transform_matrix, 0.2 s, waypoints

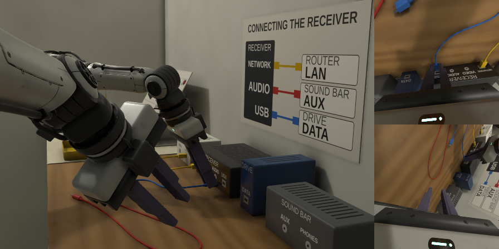R 469 -171 113, 59 38 -71, 60 38 70, 30. L 650 137 40, 43 0 -90, 0 100 0, 15. Camera 302 -718 338, 32 93 -18, 95 -32 0
right matrix: -0.538 0.599 0.593 0.469 0.843 0.383 0.379 -0.171 0.000 0.703 -0.711 0.113; gripper: 0.030
left matrix: -0.901 -0.004 0.434 0.650 -0.002 1.000 0.004 0.137 -0.434 0.003 -0.901 0.040; gripper: 0.015

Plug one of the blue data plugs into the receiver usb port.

right matrix: -0.537 0.599 0.593 0.469 0.843 0.382 0.378 -0.171 0.000 0.703 -0.711 0.113
left matrix: -0.900 -0.003 0.436 0.659 -0.002 1.000 0.003 0.135 -0.436 0.002 -0.900 0.040; gripper: 0.000
